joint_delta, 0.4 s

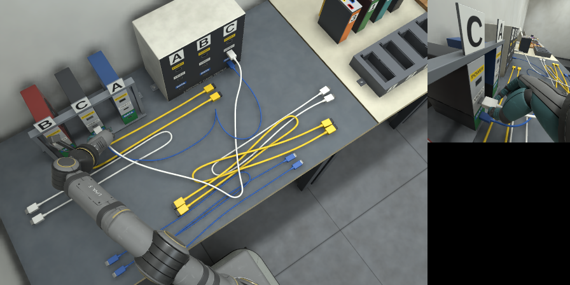R joints -32 41 -16 68 -43 63 143, 645 78 102, 62 -2 -79, -3 -100 0, 7, tips 12 26 103, 13 54 105, 6 38 53. Torso joints 443. Base. Camera 93 60 1127, 32 -21 -92, -55 -83 0

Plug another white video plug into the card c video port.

R506513502480504502493493t505525490i505476489m500500500 B500500500
